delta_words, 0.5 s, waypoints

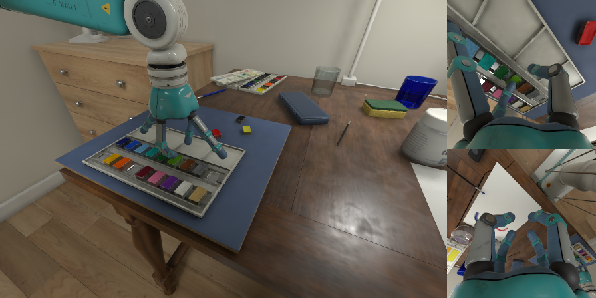R 362 58 9, 0 100 1, -87 -1 49, 34, tips 0 -24 123, 24 0 123, 0 24 123, -24 0 123. L -87 227 315, 0 100 -1, 45 0 89, 33, tips 0 23 123, 96 0 108, 0 -24 123, -96 0 109. Base. Head 29 37. Camera 267, 0 60 80, 100 0 0

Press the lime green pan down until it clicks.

R near 1t500500500i500500500m500500500r500500500 L down 18 near 1 tipaway 0 open 1t500499500i500500500m500500500r499500500 B500500500 E501500
